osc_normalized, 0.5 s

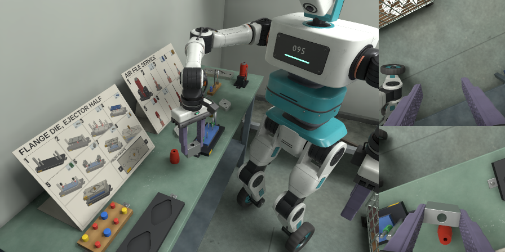R 560 -55 124, 0 0 -100, 100 2 0, 56. L 400 398 178, 0 0 -100, 98 22 0, 67. Base. Camera 950 489 706, -46 -66 -59, -82 58 -1

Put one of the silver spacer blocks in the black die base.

[-0.186, -0.151, 0.126, 0.003, 0.003, -0.563, 0.29, 0.000, 0.000, 0.000, 0.000, 0.000, 0.000, -0.04, 0.000, 0.000, 0.000]
